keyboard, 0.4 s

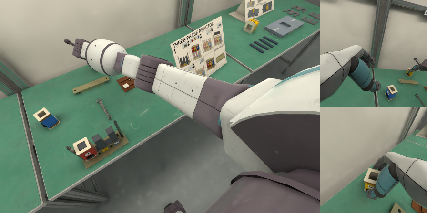R -408 665 798, -36 91 21, 51 0 86, 80, tips 21 8 153, 30 108 155, 5 108 155. L -683 401 197, 34 71 62, 72 23 -66, 71, tips 22 -12 153, 30 -103 155, 6 -104 155. Base. Camera 1502, 0 83 55, 100 0 0

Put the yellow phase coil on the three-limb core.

R> x25 thumb 0 13 0 index 0 -13 0 middle 0 -13 0 L> x1
